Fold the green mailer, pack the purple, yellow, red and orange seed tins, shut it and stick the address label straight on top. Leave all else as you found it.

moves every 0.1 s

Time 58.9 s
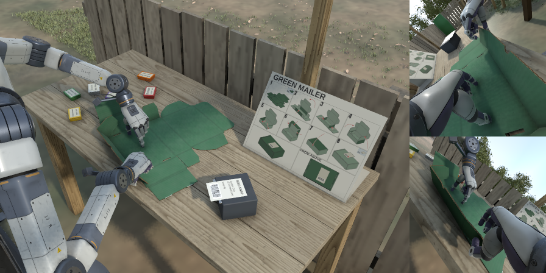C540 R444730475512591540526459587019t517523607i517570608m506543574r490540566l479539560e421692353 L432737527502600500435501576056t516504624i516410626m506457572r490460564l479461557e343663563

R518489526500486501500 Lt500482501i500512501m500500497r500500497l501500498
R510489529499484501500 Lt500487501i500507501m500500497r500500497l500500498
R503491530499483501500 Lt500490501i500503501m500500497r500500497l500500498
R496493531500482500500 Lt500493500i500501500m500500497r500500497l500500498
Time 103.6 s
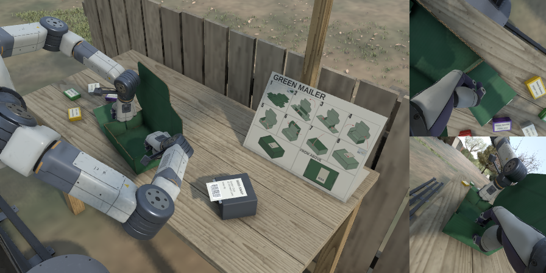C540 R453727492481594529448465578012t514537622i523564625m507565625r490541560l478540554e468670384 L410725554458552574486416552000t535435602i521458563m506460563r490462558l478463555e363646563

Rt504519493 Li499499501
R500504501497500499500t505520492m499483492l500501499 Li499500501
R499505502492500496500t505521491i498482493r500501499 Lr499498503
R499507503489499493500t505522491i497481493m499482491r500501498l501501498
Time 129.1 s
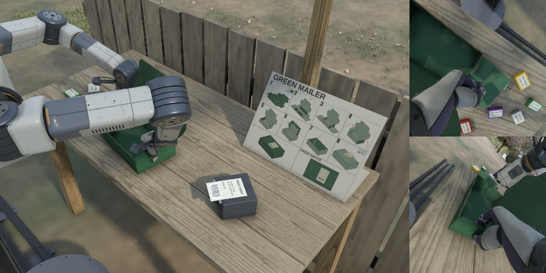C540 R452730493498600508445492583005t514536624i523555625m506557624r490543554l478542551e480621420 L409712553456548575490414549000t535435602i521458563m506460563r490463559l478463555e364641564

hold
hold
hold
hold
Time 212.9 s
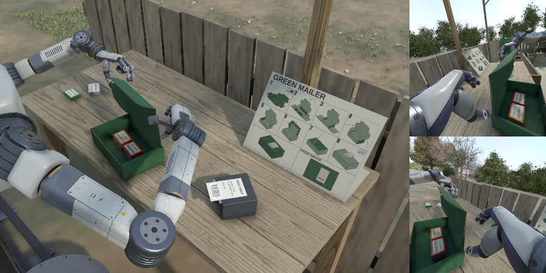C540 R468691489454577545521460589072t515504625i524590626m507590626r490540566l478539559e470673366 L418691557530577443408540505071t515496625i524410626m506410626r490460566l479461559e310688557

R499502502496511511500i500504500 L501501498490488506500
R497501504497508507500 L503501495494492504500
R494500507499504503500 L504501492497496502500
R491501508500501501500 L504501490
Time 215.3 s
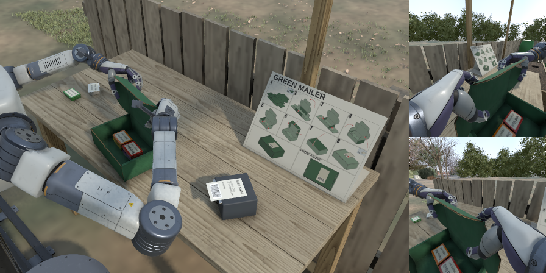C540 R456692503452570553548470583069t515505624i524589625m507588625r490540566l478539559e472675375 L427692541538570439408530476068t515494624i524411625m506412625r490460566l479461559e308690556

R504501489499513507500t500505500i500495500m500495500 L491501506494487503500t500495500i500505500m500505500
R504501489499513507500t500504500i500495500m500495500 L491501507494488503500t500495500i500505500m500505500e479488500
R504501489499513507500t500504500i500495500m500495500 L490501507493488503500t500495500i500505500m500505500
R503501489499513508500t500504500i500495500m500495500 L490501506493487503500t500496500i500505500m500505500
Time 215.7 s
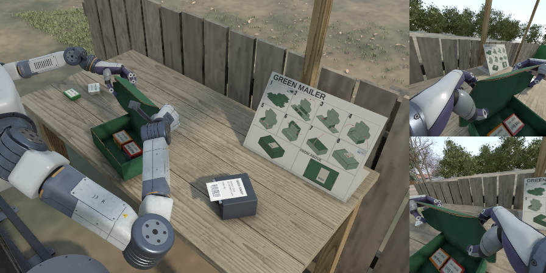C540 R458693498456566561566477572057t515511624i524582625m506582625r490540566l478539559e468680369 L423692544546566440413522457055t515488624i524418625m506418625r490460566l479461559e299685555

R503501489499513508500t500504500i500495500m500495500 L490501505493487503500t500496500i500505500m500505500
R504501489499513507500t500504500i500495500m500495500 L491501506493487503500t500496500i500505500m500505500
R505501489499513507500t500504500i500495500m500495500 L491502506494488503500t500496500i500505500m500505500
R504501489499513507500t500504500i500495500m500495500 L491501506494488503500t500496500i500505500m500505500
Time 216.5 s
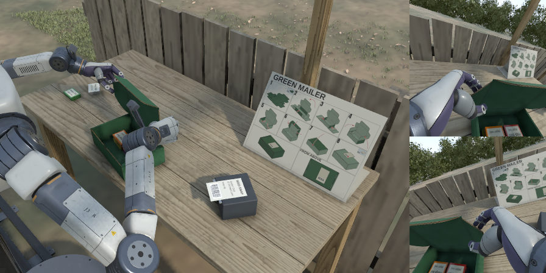C540 R462693490468559574590495544037t515519624i524570626m506570625r490540566l478539559e460688362 L416693549561560448433505426035t515480624i524429626m506430625r490460566l479461559e288682551

R502501494499508505500t500504500i500494500m500495500 L495500503496492502500t500496500i500505500m500505500
R501500498t500505500i500494500m500495500 Lt500496500i500506500m500505500
Rt500505500i500494500m500495500 Lt500496500i500506500m500505500
Rt500505500i500494500m500495500 Lt500496500i500506500m500505500
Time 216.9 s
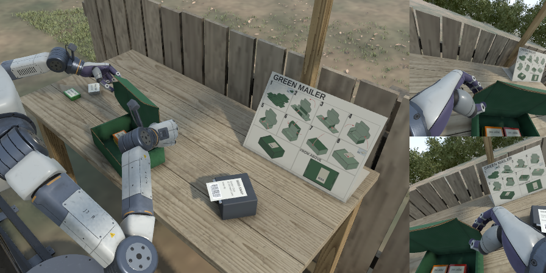C540 R462693488471558576594500535023t515525624i524562626m506564625r490540566l478539559e459688362 L414693551565559451440500420023t515475624i524436626m506436626r490460566l479461559e287683550

Rt500505500i500494500m500495500 Lt500496500i500506500m500506500
Rt500505500i500494500m500495500 L499500500t500495500i500506500m500506500
Rt500505500i500494500m500495500 Lt499495500i500506500m500506500
Rt500505500i500494500m500495500 Lt499495500i500501500m500506500
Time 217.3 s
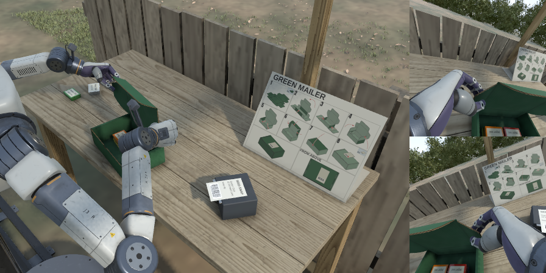C540 R462693488471558576594500535011t515531624i524555626m506558626r490540566l478539559e459688362 L414693551565559451440500420011t515469624i524443626m506443626r490460566l479461559e287683550

Rt500505500i500495500m500494500 Lt500495500m500506500
Rt499505500m500494500 Lt500495500
Rt499505500i499499499 Lt500495500m500501500
Rt500502499i499496499m500499499 Lt500495500m500500499
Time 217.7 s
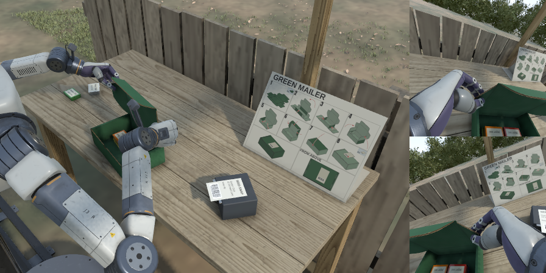C540 R462693487471558576594500535002t515535625i524552626m506551626r490540566l478539559e459688362 L414693551564559451440500420004t515464625i524443626m506448626r490460566l479461559e287683550

Rt501506498i499494498m500498498r500500499l501500499 Lt500498499i500502499m500502498
Rt501510496i499493497m499497497r500500497l501500497 Lt501495498i499504499m500505498r500500499l500500499
Rt501511496 Lt501492497i499506498m499508497r500500497l500500497
Rt501511497m500497499r500500497 Lt501491497l501500497
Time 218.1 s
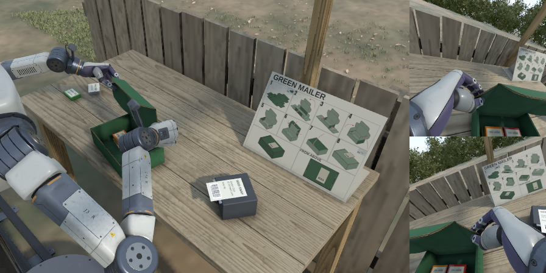C540 R463693487471559576594500535000t515536624i525550626m506550624r490540564l479539557e459688362 L414693551564559451440500420000t515463624i523446625m507449626r490460565l479461558e287683550

Ri497493498m500497499r500500497l500500498 L500500500r500500497
Rl501500498 Lt501491497r500500497l501499498
R503499502r500500497l501501498 L504499502l500500498
R508498505500501500500r500500497l500501498 L509498504500499500500r500500497l500500498
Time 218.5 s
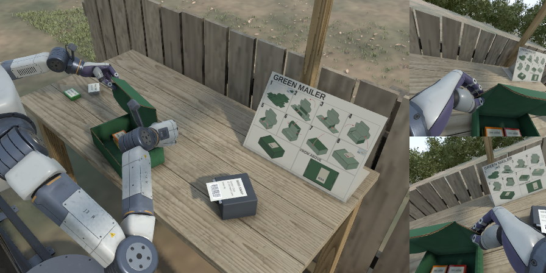C540 R463693488471558576594500535000t515536624i524551626m506550624r490540561l479540555e459688362 L415693551564559451440500420000t515462624i523447625m506449625r490460561l479460555e288683550

R513498506500503500500 L514498504500498500500r500500497l500500498
R518499505500504499500r500501497l500500498 L519499503500497500500
R521499504500505499500 L522499501500496500500r500499497l500499498
R522499504500506500500l500501498 L524499500500496500500
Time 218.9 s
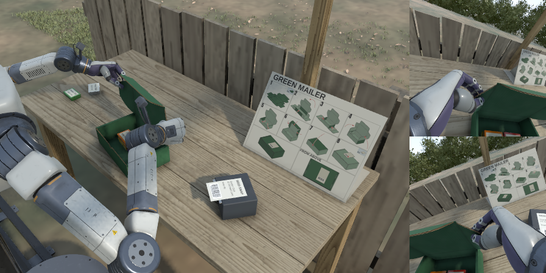C540 R470693490476559577595500530000t515536624i524551626m506550624r490540557l479540552e460689365 L422693553566559454443500418000t515462624i523446625m506450625r490460559l479460553e297690551

R522499504500507500500 L525499499500495499500
R522500504500508500500r499501499 L525500498500493499500
R523500505500510500500 L526500497500492500500m500505498r499499499l500499499
R523499506501512500500 L526499496500491500500
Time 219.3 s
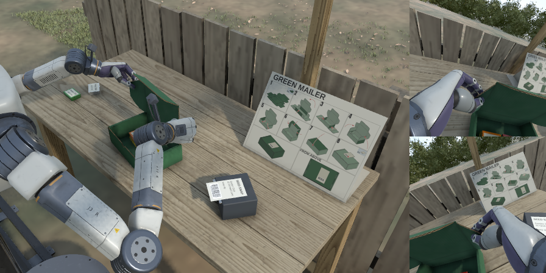C540 R481692491485559579598500518000t515536624i524551626m506550624r490541556l478541551e461691369 L433692552570559460451500413000t515462624i523446625m506450625r490459557l479459552e310699549

R520500506501514500500r500502499 L526499496500490500500
R517501507500516500500e499513524 L526500495500490500500t500491497i499504499r500498499
R511501508500517500500 L524500494500489500500
R506501508500518500500 L523501492500487500500
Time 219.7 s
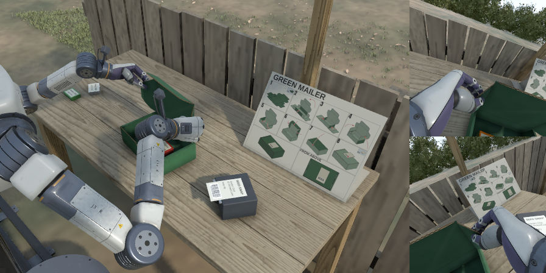C540 R489692494503559581600500496000t515536624i524551626m506550624r490543556l478541551e460696379 L444692551575559472465500406000t515463624i523446625m506449626r490457556l478458551e326706544

R500502508500518500500 L521501490499485499500
R496502509500518500500 L520501488499484499500
R493503511500517500500 L518502486500484500500e535511478
R492503512500517500500 L515502485500483500500e534509477
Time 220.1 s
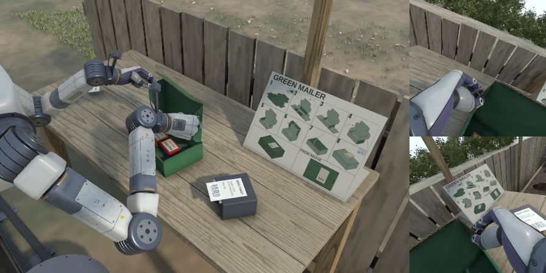C540 R490692496525558577595500470000t517536625i525553627m506549624r490543556l478541551e457703393 L451692548580559490488500401001t516463624i523445625m506449626r490457556l478458551e341712535

R490503513500517500500 L513503485499483500500e533508475
R489503515500517501500 L513503484499483500500t498491497m500506497e532503480
R491503513500512501500t497510496i497489496 L513503484499483500500e531497487
R494503508 L513504485499483500500t496491497e530496487
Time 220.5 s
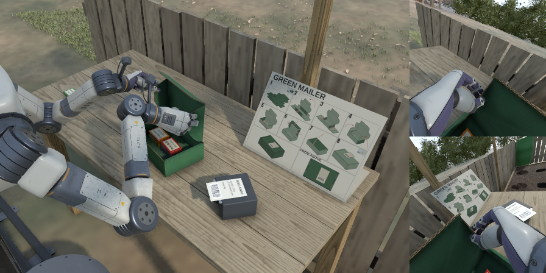C540 R488692500543558569585500447002t518536625i525555627m506551625r490543556l478541551e452706409 L455692545580559513515501401004t518463624i523442626m507446627r490457556l478458551e354713527

L510503487499489500500e522498488
L507503490
L505503495499501499500
Rt495510497m500497499 Lt495492498
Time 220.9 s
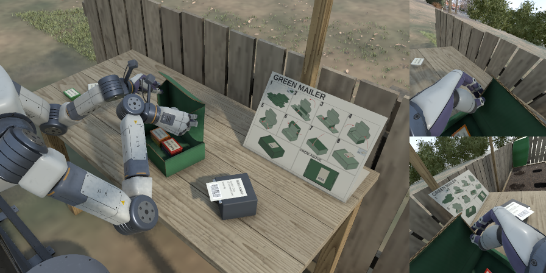C540 R488693500544558568584500446003t518535624i525555627m506551625r490543556l478541551e452706410 L456692542578559523528500404005t517463624i524441626m507445627r490457556l478458551e360713524

hold
Rt495509497i497489496m500497499 Lt495493497i499508497m499509496
R497502502500494501500t498504499i499495499m500499500 L501502499499506500500t498496499i500504499m500504499
R498502498500489500500t501500500i500501500m500501500 L497502502499511500500t500500499i500499500m500499500
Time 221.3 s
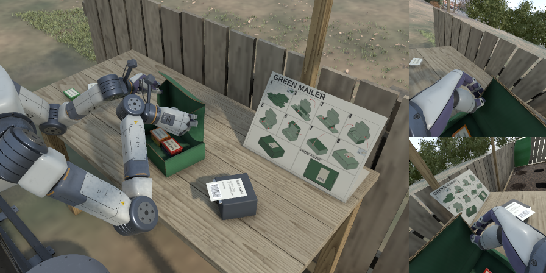C540 R487693499541558570586500449005t518534625i525557627m506552625r490543556l478541551e452706409 L456692543578559520524500403006t517464625i524441626m507445627r490457556l478458551e360713524

R499502494500487500500t500498500i500502500m500502500 L494502504500513500500t500502500i500497500m500497500
R501502491500487501500t500496499i499503499m500504499e509494468 L493502506500514500500t500504500i499495500m500495500
R502502489499486501500t498487500i499516499m500515500r500499502l500499502e509492465 L491502508500513500500t499513500i500489499m500485499r500501502l500501502
R502502487500486500500t498476500i497526496m500525500r500498506l501498505e507492462 L490502508500513500500t499523500i499480498m499479498r500502506l501502505
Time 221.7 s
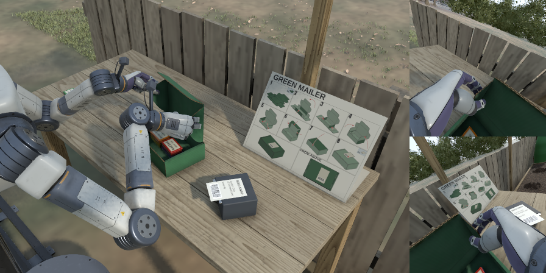C540 R487693496527559576594500466023t517527624i525567627m507561625r490542557l478541552e455704396 L453693545581559505505500400023t517472625i523432626m507435627r490457557l478459552e350713530

R497501483500486500500t498480500i498525495m500523500r500499505l500499504 L486501505500513500500i500475497m499477498r500501504l500501504
R491500479500487500500t498489500i499513498m500520500r500499503 L480501501500514500500t499513500i500484499m499486499r500502506l500501502
R491499477500484498500i500502501m500508500r500498503l500500502 L475500499500516500500i501496500m500494500r500501505l500500502e456492520
R495499479499480496500i501497502r500498504 L474500499502518500500i500504501e452487522
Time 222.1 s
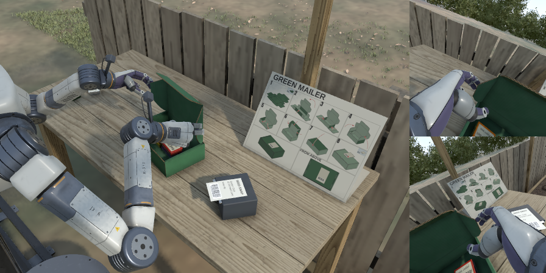C540 R484693487511559580599498488058t515511625i523586625m507583625r490540562l478540556e456700378 L444693545580559487483501401058t516489625i524414625m506417625r490460564l478460556e335711538

R504499483499477494500l500500502 L481499505505521499500e451479525
R512499488499475492500l500500502 L490499512507525499500r500500501l500500502e454470530
R517499492499475490500i500499500r500501501 L496499518509526498500i500501500e461462533
R519498495499474489500r500501501 L499498521510527498500e469456533
